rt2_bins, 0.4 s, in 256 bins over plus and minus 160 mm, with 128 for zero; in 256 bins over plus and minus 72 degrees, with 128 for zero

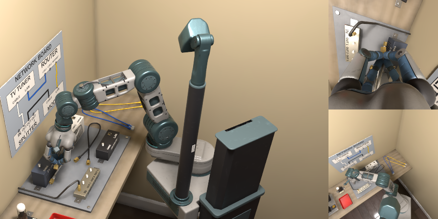R 259 521 137, 8 16 -98, 98 19 11, 8, tips 0 -14 157, 14 0 157, 0 13 156, -14 0 156. Base. Camera -910 912 1312, 64 -47 -61, -55 -83 7

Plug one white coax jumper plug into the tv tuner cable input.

0 132 142 146 117 104 150 255 128 128 128 128 128 128 128 128 128 128 128 128 128 128 128
